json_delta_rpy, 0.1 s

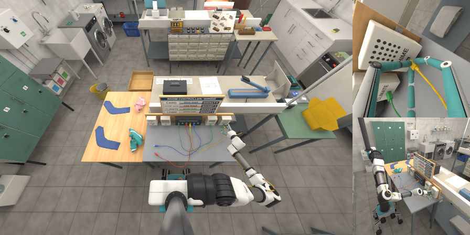R 563 -509 909, 81 3 -58, -58 1 -81, 7, tips 0 -4 196, 11 6 198, -11 7 198. Base. Head 0 60. Camera 38 -13 2020, 50 0 -87, 0 -100 -1

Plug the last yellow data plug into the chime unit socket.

{"arm": {"position": {"x": -3.9, "y": 0.3, "z": 0.0}, "grip": 0.12, "thumb": {"thumb_x": 0.0, "thumb_y": -1.0, "thumb_z": 0.5}}}
